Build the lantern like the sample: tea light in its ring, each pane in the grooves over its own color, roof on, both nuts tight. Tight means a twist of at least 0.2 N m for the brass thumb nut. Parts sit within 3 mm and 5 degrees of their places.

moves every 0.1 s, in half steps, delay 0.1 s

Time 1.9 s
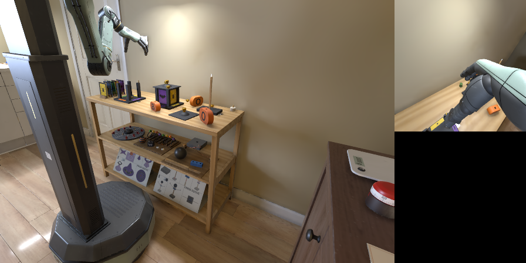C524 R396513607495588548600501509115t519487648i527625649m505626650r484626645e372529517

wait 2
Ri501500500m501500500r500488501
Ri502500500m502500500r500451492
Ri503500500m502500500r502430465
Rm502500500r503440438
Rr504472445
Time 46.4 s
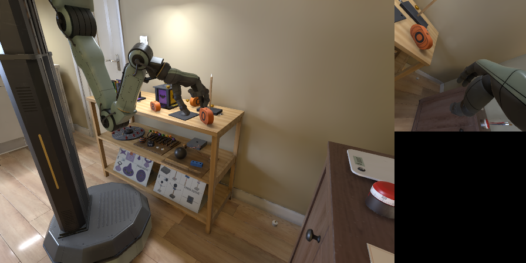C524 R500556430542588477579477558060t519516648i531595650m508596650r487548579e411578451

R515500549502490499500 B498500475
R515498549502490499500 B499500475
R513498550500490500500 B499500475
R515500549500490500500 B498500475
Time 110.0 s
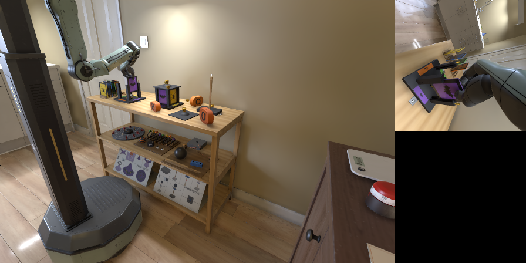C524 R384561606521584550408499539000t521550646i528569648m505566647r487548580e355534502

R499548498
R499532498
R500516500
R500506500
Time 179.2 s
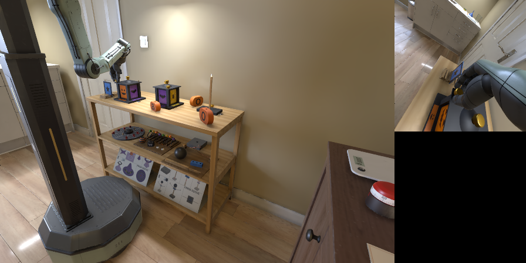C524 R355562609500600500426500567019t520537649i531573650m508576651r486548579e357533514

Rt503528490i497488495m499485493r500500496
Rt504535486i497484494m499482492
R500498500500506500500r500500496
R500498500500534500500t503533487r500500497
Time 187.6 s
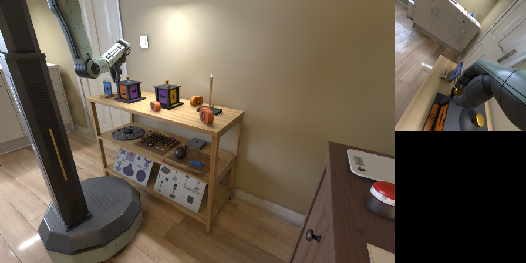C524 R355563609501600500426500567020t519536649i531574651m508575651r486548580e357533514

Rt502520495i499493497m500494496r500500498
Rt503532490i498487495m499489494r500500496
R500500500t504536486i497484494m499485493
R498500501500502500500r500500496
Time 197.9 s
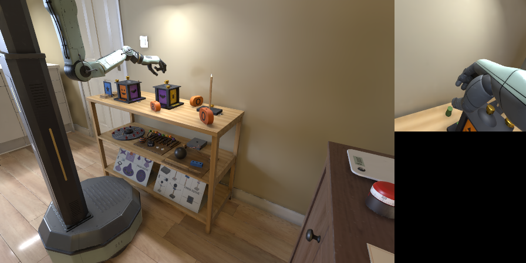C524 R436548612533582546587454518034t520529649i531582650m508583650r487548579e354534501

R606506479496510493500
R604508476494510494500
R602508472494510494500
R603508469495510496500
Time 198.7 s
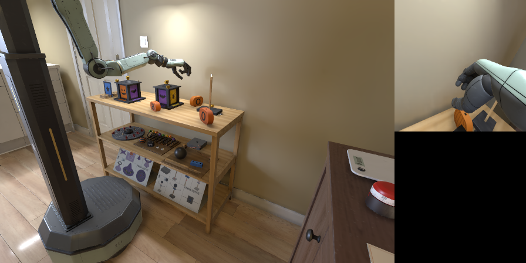C524 R482551600544583535586450510034t520529649i531582650m508583650r487548579e369532514

R600506457483508515500
R597504456480508521500
R593504457479508527500
R588502457480508528500
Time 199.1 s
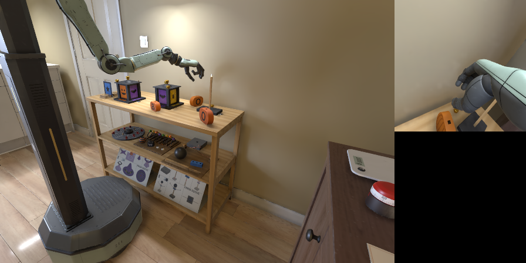C524 R503553590536591522592461510034t520529649i531582650m508583650r487548579e386526521

R582502458481506530500
R573502462483506531500
R565502464485504530500
R553500471488504523500
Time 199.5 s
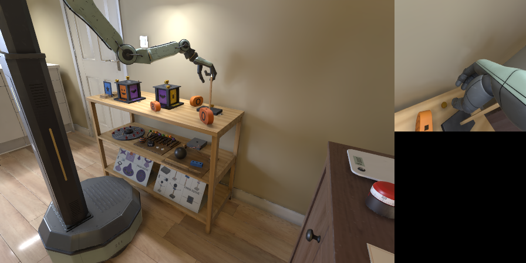C524 R521554580515599507598485510034t520529649i531582650m508583650r487548579e408513528

R538498478491504517500
R522500487494502510500
R510500494498500504500
hold
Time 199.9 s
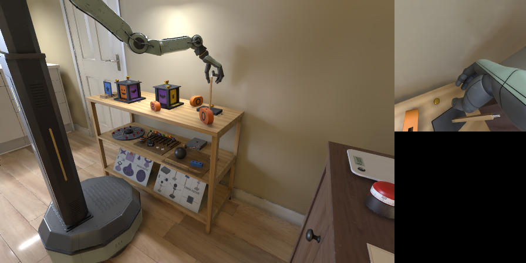C524 R529554575500600500600500508034t520529649i531582650m508583650r487548579e421500531

hold
R498500501
hold
R498500501
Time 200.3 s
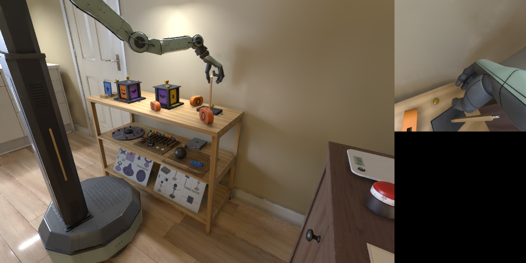C524 R529554575500600500600500508034t520529649i531582650m508583650r487548579e422500531

hold
R498498501
hold
hold
hold
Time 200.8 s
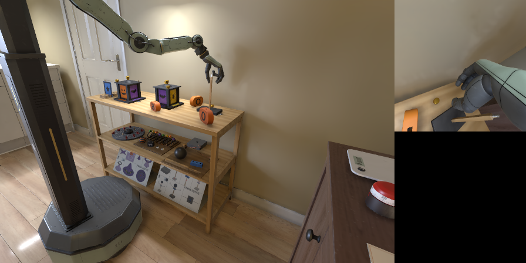C524 R529554575500600500600500508034t520529649i531582650m508583650r487548579e421500531

R500504500
R500514500e501512502
R500528500e501528502
R500542500e500538500
R501550502e500540500
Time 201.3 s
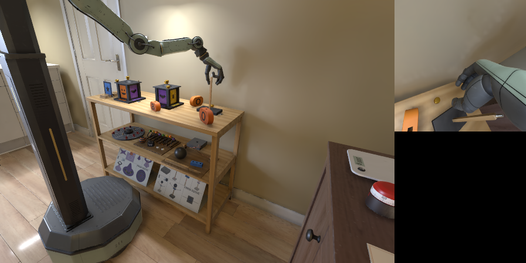C524 R529558575500600500600500508034t520529649i531582650m508583650r487548579e421503531

R500546500e500540500
R500538500e500540500
R500536500e500540500
R500540500e500540500
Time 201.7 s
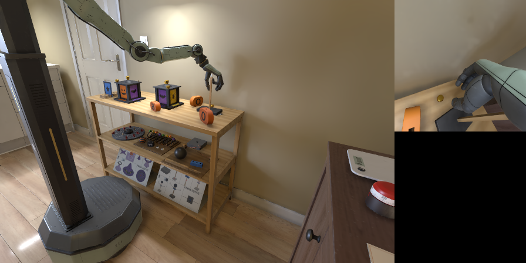C524 R529568575500600500600500508034t520529649i531582650m508583650r487548579e421512531

R500540500e500540500
R500540500e500540500
R500538500e500540500
R498536501e500540500
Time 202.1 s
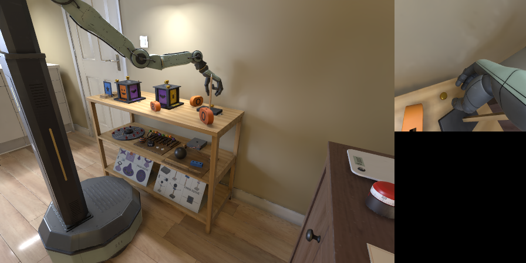C524 R529577575500600500600500508034t520529649i531582650m508583650r487548579e421521531

R498532501e500540500
R500526500e500538500
Re500522500
hold
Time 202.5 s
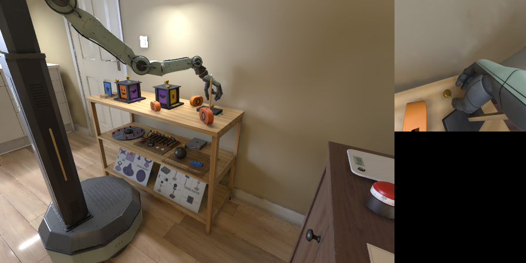C524 R529584575500600500600500508034t520529649i531582650m508583650r487548579e421529531

hold
hold
hold
R501518509
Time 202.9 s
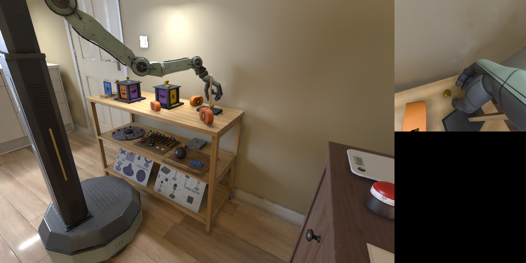C524 R529584575500600500600500508034t520529649i531582650m508583650r487548579e422530531

R502534520
R502540522
R501540518
R501538509
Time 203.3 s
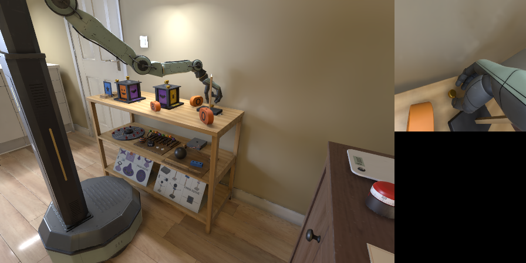C524 R529590578500600500600500508034t520529649i531582650m508583650r487548579e423528533

R501532502
R500516500
R500504500
hold
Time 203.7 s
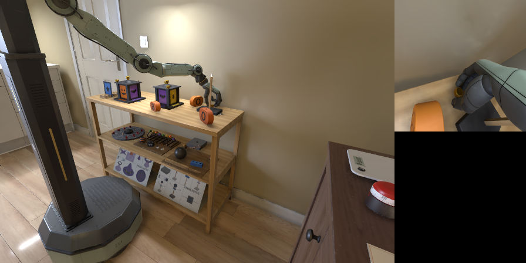C524 R530597579500600500600500508034t520529649i531582650m508583650r487548579e424526534

hold
Rt500504500i500496500m500496500
Rt500505500i500495500m500495500
Rt500505500i500495500m500495500
Rt500505500i500495500m500495500
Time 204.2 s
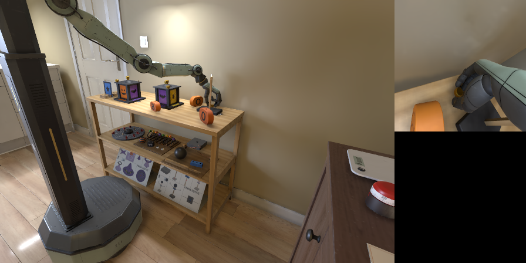C524 R530597579500600500600500508028t520532649i531579650m508580650r487548579e424526534

Rt500504500i500495500m500495500
Rt500504500i500495500m500495500
Rt499500500i499499500m500494500
Rt500509497i499496498m500496498r500500499
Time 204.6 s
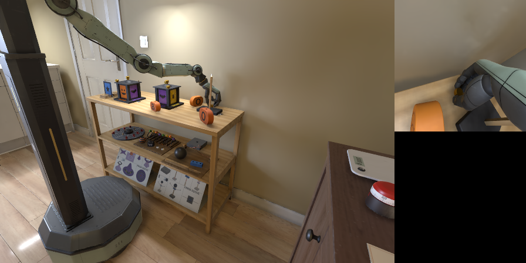C524 R530596579500600500600500508020t520536649i531574650m508574650r487548579e424526534

Rt502519494i498492497m500493496r500500497
Rt502524492i498490496m500492495r500500496
Rt502522493
Ri498489497m499490496r500500497
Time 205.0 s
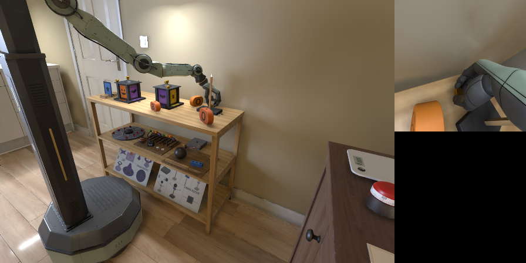C524 R530597579500600500600500508017t520538648i531573650m508573650r487548577e424526534

Rt502522493r500500497
Rr500500497
Rt502523493i499488496r500501497
R500488500t502523492r500501497
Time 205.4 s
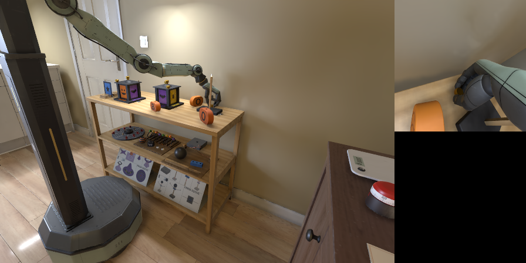C524 R530597579500600500600500508016t520538648i530574650m507573650r487548573e424526534

R497470499501500497500t502524492i498487495m500489495r500501497
R491456501504496491500r500501497
R485454502507492484500
R482452501508490479500
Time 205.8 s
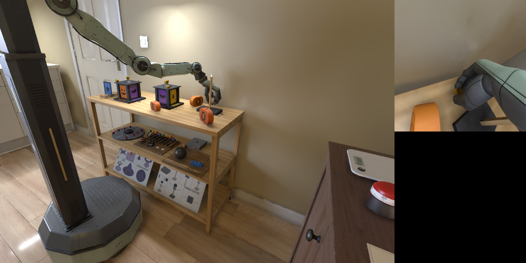C524 R529591579503600501599497509016t520538648i531573650m507573650r487549569e420530533

R474450504509488476500r499502499
R466446506511488475500
R458444508511486472500
R448442510512484470500
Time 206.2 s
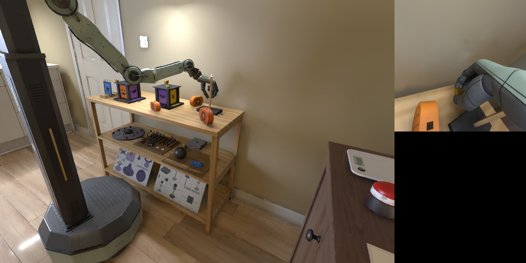C524 R524579580520597509596478517016t520538648i531573650m508573650r486551567e408543527

R434440514511482468500
R424440517512482470500
R417442521510480473500
R411444522507478477500
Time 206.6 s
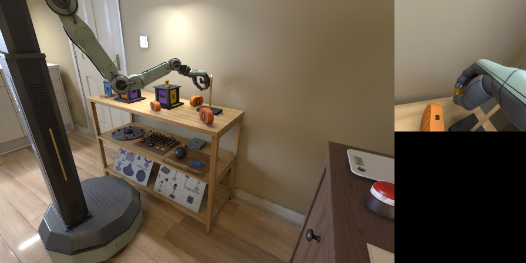C524 R511566584540589521586455525016t520538648i531573650m508573650r486552567e392554520

R406446525504478484500
R404452526501480490500
R402460528497478495500
R401468529496478498500
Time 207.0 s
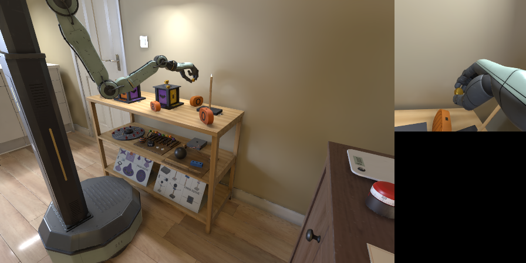C524 R492554589548582531574443536016t520538648i531573650m508573650r486552567e378560515

R397474531497478499500
R396480532497478499500
R395488530497478499500
R395494530499476498500
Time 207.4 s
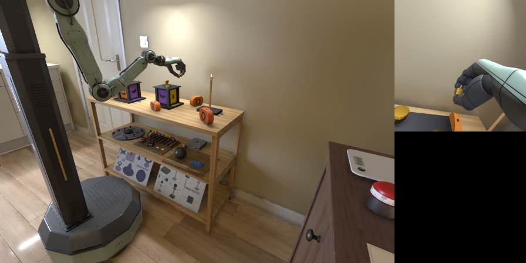C524 R469547596545582536566443549016t520538648i531573650m508573650r486552567e368562511

R395500530500476500500
R395504530498476501500
R395508530496476505500
R396510532491476508500
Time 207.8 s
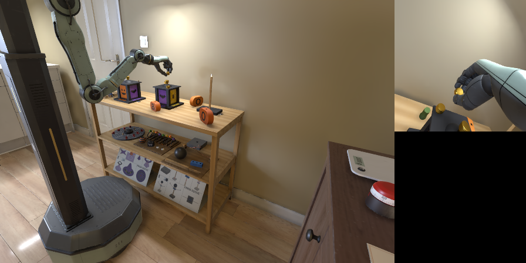C524 R446547602539582542556443560016t520538648i531573650m508573650r486552567e359564505

R398512535484476512500
R401514533480478517500
R407516532476478519500
R414516532472480519500
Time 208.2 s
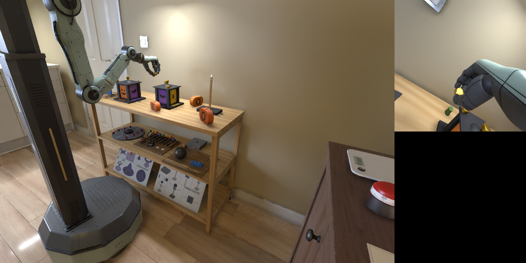C524 R423550608526589538549454574016t520538648i531573650m508573650r486552567e357564505

R421516531469480518500
R427516529469482518500
R432516526470484516500
R438516525470486513500
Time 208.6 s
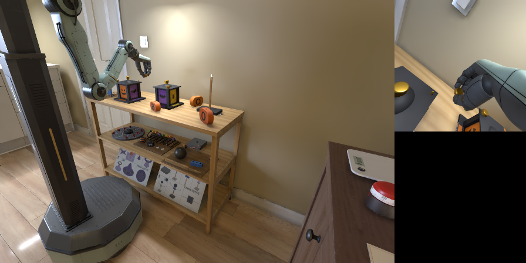C524 R405553614510597520542477588016t520538648i531573650m508573650r486552567e362562517

R449512521474488511500
R463508515480490509500
R477506509488494507500
R490502503
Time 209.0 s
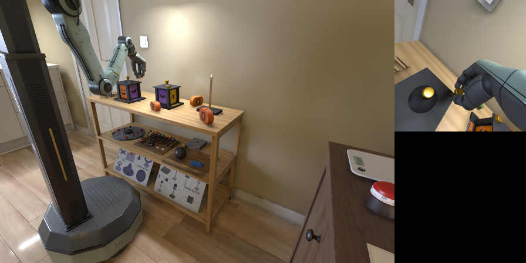C524 R393556617501600502534498594016t520538648i531573650m508573650r486552567e364559528

hold
hold
hold
hold
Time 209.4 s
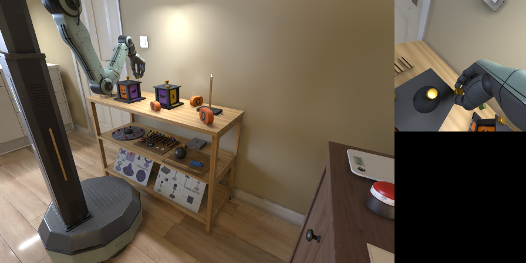C524 R391557618500600500534500594016t520538648i531573650m508573650r486552567e364559530

hold
R502500499
hold
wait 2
R500502500
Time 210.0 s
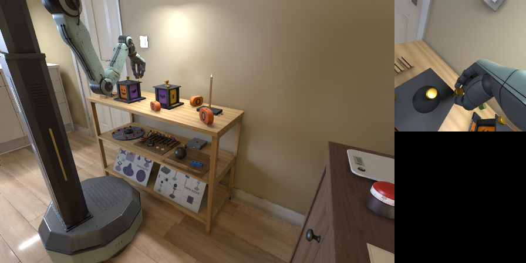C524 R392557618500600500534500594016t520538648i531573650m508573650r486552567e364559530

R500506500t501524492i498488496
R500508500
R500510500
R500510500
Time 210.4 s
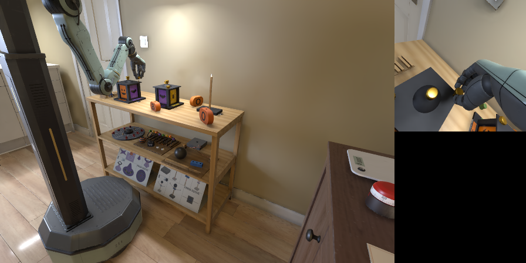C524 R392558618500600500534500594016t519538648i531573650m508573650r486552567e364559529

R501510497
R501508497
R500508500
R500510500
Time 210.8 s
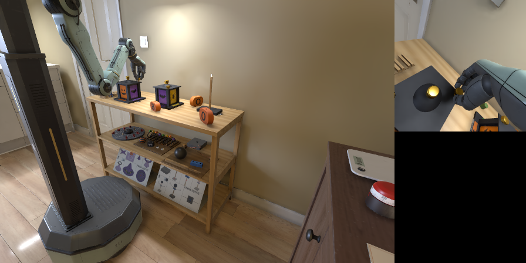C524 R392560618500600500534500594016t519538648i531573650m508573650r486552567e363560527

R500512500
R501512502
R502510499
R502510499
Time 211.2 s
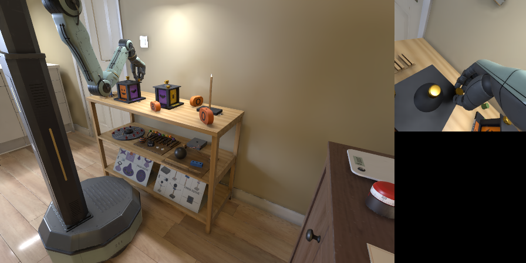C524 R392562618500600500533500594016t519538648i531573650m508573649r486552567e363560526

hold
hold
R503500501
hold
hold
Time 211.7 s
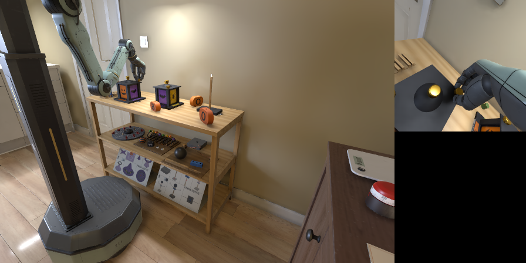C524 R392562618500600500533500594016t519538648i531573650m508573649r486552567e363560526

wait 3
Rt501512496i499494498m500495498
R502500499t500501500i500500501m500499500
R502498499t500499500i500501500m500501500
hold
R502498499t500500499i500501499m500501499
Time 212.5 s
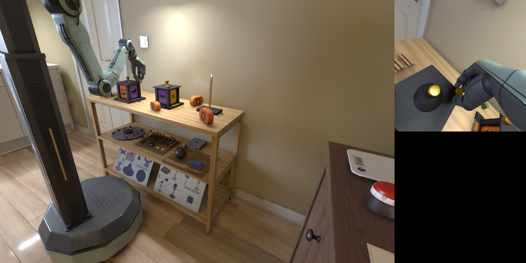C524 R392562618500600500534500594020t520536649i531575650m508575650r486552567e363560526

Rt500499500
R501498502t500496500i500505500m500505500r500500501
R500502507t500495500i499505500r500498505
R486502531t500497500r500499506
R479500554i500501500r501499506
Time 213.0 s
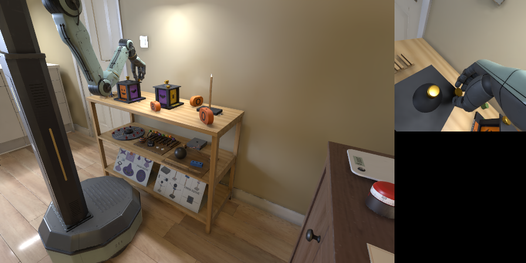C524 R392562618500600500534500594027t519533649i531579650m508579650r486551569e363560527

R509500555r501499506
R547500537t500506499r500499505
R558500491t496507499r500499505
R547500449t491505499r500499503
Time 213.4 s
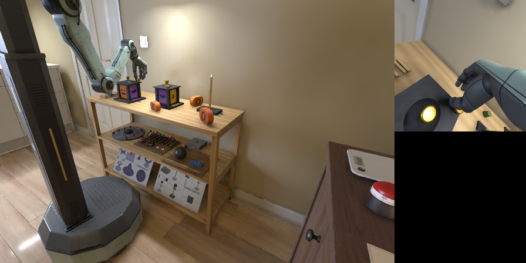C524 R393562628500600500534501594031t527530649i531580650m508580650r487549577e365557534

R498504438t489496501
R451504457t493491502
R441502507t498492502
R460502549t503494501
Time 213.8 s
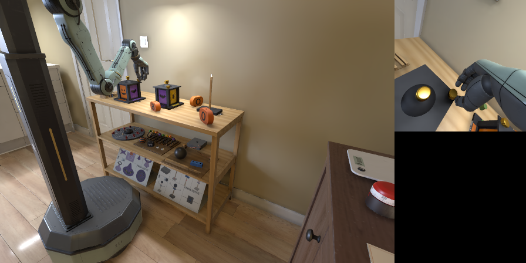C524 R395562619500600500534500594025t513536648i531580650m508580650r487548580e364559528

R508502556t506500500
R550500538t506508499
R559500493t500513498
R546500452t492513498
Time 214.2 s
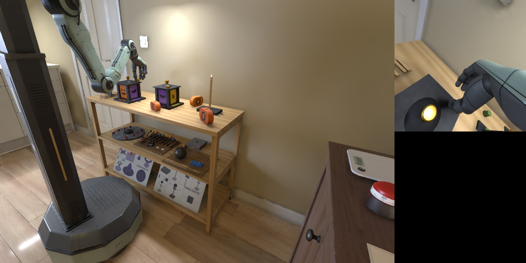C524 R393562628500600499534501594039t529522650i531580650m508580650r487548580e365557534

R503502438
R460506452t487490503
R442508500t493483505
R452510545t500480505
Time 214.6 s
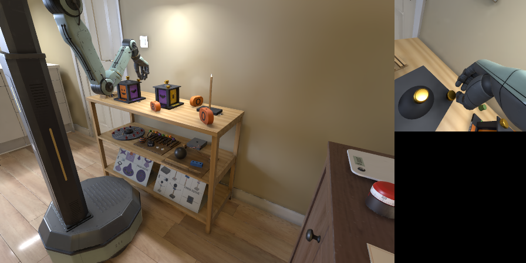C524 R396561620500600501535499594013t514548644i531580650m508580650r487548580e364559528

R494512557t506486504
R535514544t514500502
R548514502t519513502
R535514461t523521501
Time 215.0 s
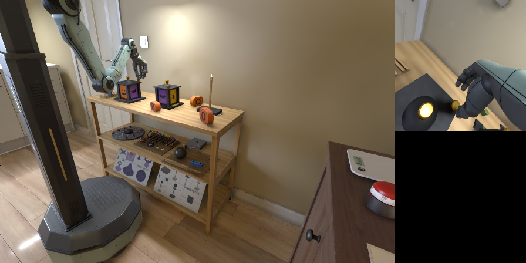C524 R394560627501600498534501594050t501512648i531580650m508580650r487548580e366556535

R490508448t521516500
R452500461t514511499
R443500506
R461500551
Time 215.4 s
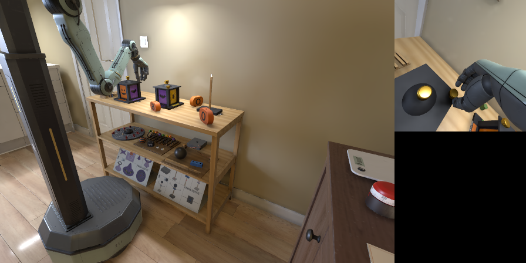C524 R394562619500600500533500594030t521531649i531580650m508580650r487548580e364559527

R509502558t502505499
R549502536t494498500
R556498488t491496500
R534498447t492495500
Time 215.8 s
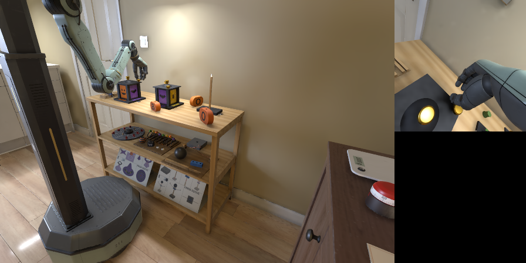C524 R394563629500600499533501594024t528537648i531580650m508580650r487548580e365557534

R489502442t493492501
R449504461t496488502
R441502507t500490502
R460502547t504495502
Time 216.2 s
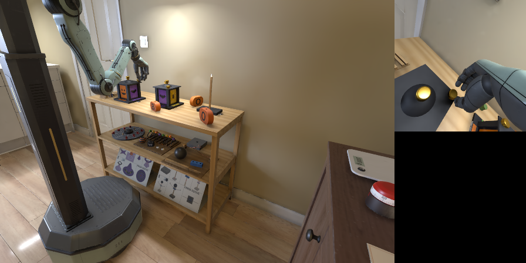C524 R394562619500600500534500594029t515532648i531580650m508580650r487548580e364559527

R507502554t504500501
R549500536t503506500
R558500491t498511499
R545500450t492511499
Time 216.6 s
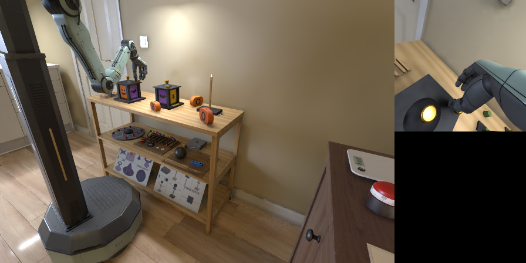C524 R393562628500600499534501594039t529522650i531580650m508580650r487548580e365557534

R503502438t486503500
R463504445t486488502
R459506466t489478504
R470508485t497472506
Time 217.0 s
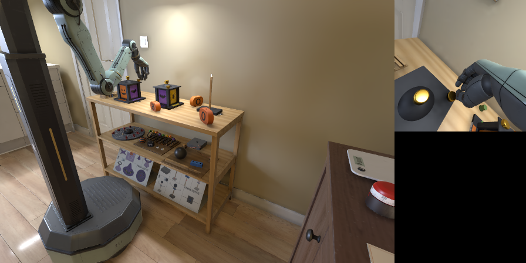C524 R396562620500600501535499594007t516554643i531580650m508580650r487548580e364559528

R482508497t502477504
Rt505494501
R498500501t506503500
R477500504500496500500t505507500
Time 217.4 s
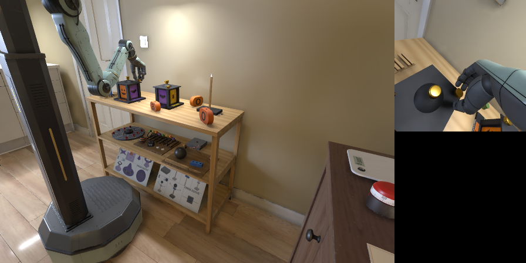C524 R392563618500600500534500594037t514525649i531580650m508580650r487548580e363560526

R457500507500494500500
R483500482500492500500t501503500
R527500456500492500500
R563500472500494500500m500499500
